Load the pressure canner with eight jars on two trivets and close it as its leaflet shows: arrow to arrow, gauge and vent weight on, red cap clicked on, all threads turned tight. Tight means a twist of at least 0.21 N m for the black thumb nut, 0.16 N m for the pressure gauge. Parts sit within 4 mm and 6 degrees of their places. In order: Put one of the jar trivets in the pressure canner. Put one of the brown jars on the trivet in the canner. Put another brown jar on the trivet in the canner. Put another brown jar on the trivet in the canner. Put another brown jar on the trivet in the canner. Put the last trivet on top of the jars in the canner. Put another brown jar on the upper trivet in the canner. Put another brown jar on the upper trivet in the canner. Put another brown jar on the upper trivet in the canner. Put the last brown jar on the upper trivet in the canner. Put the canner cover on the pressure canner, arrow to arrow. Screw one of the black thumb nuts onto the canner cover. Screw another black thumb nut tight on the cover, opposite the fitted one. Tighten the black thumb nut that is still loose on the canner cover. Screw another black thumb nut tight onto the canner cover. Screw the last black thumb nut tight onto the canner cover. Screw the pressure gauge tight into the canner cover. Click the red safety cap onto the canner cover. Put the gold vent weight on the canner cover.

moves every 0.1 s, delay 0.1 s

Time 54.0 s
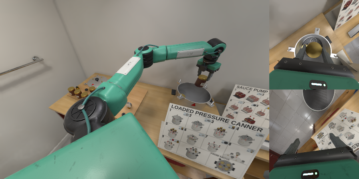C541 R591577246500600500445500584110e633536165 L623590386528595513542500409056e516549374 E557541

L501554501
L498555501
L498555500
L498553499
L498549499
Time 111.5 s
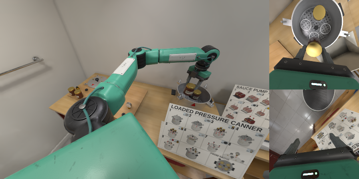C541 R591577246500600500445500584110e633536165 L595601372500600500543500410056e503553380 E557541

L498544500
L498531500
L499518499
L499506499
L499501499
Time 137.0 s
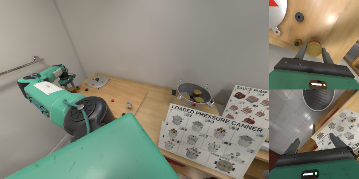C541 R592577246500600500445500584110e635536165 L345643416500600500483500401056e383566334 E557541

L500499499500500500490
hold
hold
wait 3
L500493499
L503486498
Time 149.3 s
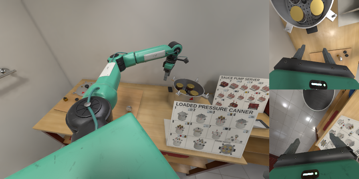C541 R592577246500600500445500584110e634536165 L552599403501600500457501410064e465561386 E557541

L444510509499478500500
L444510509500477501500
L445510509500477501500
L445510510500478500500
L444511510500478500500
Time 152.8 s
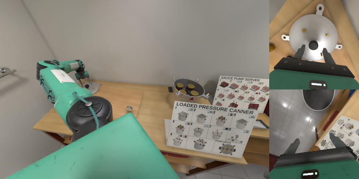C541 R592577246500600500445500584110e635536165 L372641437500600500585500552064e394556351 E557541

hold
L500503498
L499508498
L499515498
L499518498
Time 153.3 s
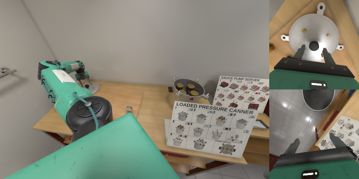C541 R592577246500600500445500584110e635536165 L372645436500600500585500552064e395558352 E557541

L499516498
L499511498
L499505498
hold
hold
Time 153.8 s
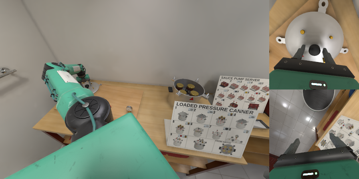C541 R592577246500600500445500584110e635536165 L371651436500600500585500552064e397560354 E557541

L500498499500500500460
L500498499500500500460
L500498499500500500460
L500499498500500500460
L500499498500500500490
L500499498500500500490
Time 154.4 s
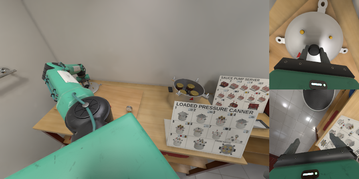C541 R592577246500600500445500584110e634536164 L371651436500600500585500552040e397560354 E557541

L500499498500500500490
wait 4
L500493498
L502486497
L512475496
L525467495
L539465493e488482484
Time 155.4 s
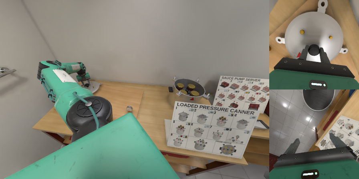C541 R593577246500600500445500584110e635536163 L377644435500600499585501552040e394554349 E557541

L549471492e490486487
L554477492501499499500
L554480492
L554479491
L554478491500500499500e501497501
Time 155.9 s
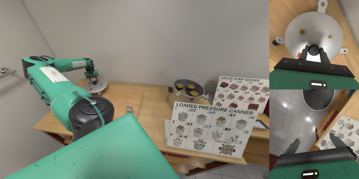C541 R592578246500600500445500584110e635536164 L404634432500600500585500553040e390548344 E557541

L554478491
L553479491500499499500
L553479491
L554479491
L554478491500500500500e509505512
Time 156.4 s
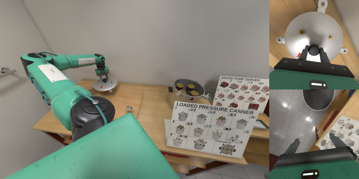C541 R592577246500600500445500584110e635536164 L432624428500600500584500555040e392545347 E557541

L553478491
L554478492500500499500
L554479491
L554479491
L553479491500499500500
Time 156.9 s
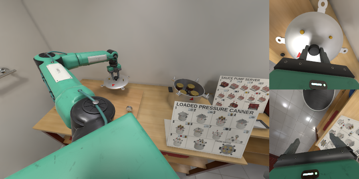C541 R592577246500600500445500584110e634536164 L461615425500600500583500555040e399549356 E557541

L553478491
L553478491
L553478491501500499500
L553479491
L553479491
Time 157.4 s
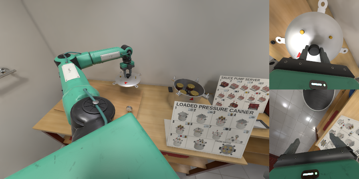C541 R592577246500600500445500584110e634536164 L489606421500600501582500557040e413554367 E557541

L553479491500500499500
L553479491
L553479491
L554480491500500500500e547508520
L554483491500499500500e549506517
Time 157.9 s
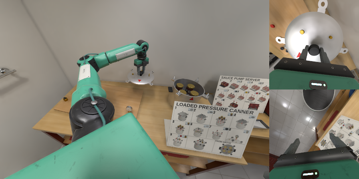C541 R592577246500600500445500584110e634536164 L520597418500600500582500558040e435561379 E557541

L554484491e551503515
L554487490
L555488490501500499500
L556491490
L556493490500499499500
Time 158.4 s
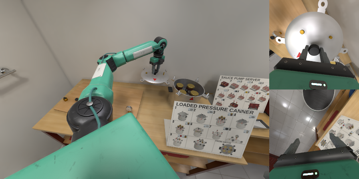C541 R592577246500600500445500584110e634536164 L547593414500600501581500558040e461562385 E557541

L556495490
L555495491
L555496490501500500500
L555497490
L554496490
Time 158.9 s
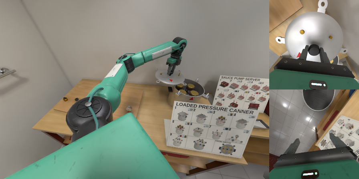C541 R591577246500600500445500584110e633536164 L576594411500600500580500559040e490562383 E557541

L550496491500499499500
L543496492
L530496494
L517495496
L506495498
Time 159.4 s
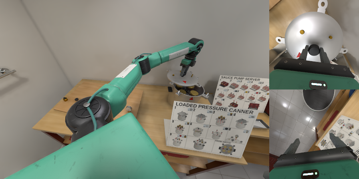C541 R591577246500600500445500584110e633535164 L596595408500600500580500560040e510560377 E557541

hold
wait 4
L499494498
hold
hold
hold
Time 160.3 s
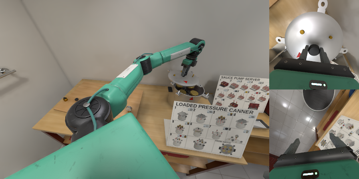C541 R591577246500600500445500584110e633535164 L597594408500600500580500560040e510559376 E557541

L501495494
L504495489
L509496482501500500500
L513497476
L516497473
L515497474500500500500
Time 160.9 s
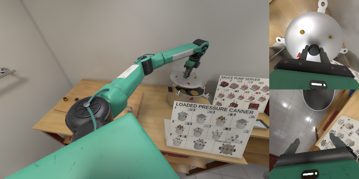C541 R591577246500600500445500584110e633535164 L602595401500600501580499560040e514560375 E557541

L510498480
L505500487
L501502494
L500503497
L499503499
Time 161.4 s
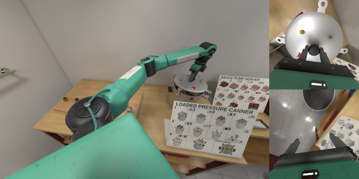C541 R591577246500600500445500584110e633535164 L606598394500600501580499560040e516562373 E557541

L499501499
hold
L498496498
hold
hold
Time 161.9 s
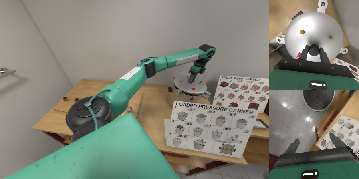C541 R591577246500600500445500584110e633535164 L606600394500600501580499560040e516563373 E557541

L499498499
L499502499
L499505498
L499506498
L499505498
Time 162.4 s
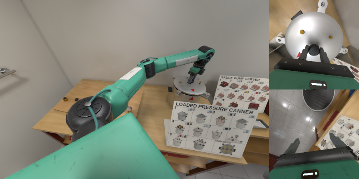C541 R591577246500600500445500584110e633535164 L606603394500600501580499560040e516565373 E557541

L498507499500499500524
hold
L498499498500500500500
hold
hold
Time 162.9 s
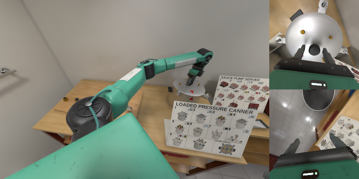C541 R591577246500600500445500584110e634536165 L606606394501600501579499561064e516566374 E557541

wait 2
L499499499
hold
L499498499
L499493499
L497486499
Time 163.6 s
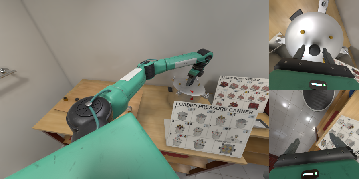C541 R591577246500600500445500584110e633536165 L606605394500600501579499561064e516566374 E557541

L489476499
L479470500500500500484
L463475501
L450486500500499500500
L443494500
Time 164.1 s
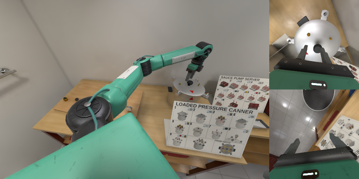C541 R591577246500600500445500584110e633536165 L595595394501600501579499561048e502563380 E557541

L443498500
L444500500499499501500
L443502499
L443505499
L443507500500499500500
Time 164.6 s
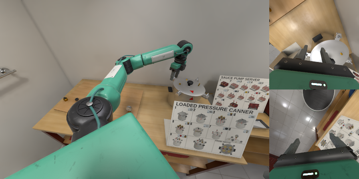C541 R592577246500600500445500584110e634536165 L566595394500600501578499562048e473565385 E557541

L444509500
L445512499
L445513499499499501500
L445513500
L446512500
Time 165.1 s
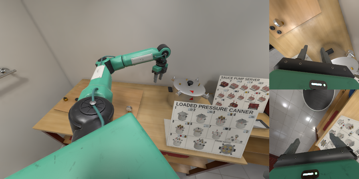C541 R592577246500600500445500584110e634536165 L537601394500600501577499563048e443564382 E557541

L446513499
L446513499499499500500
L446513499
L445512499500499500500
L446512499
